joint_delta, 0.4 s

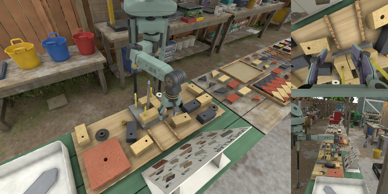R joints 32 106 -93 63 -74 94 27, 863 2 126, 0 0 -100, 7 -100 0, 70. Torso joints 617. Base. Camera 1303 -182 715, -70 9 -70, 12 99 1

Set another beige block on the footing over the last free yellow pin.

R463520468518533475994500 B500500500
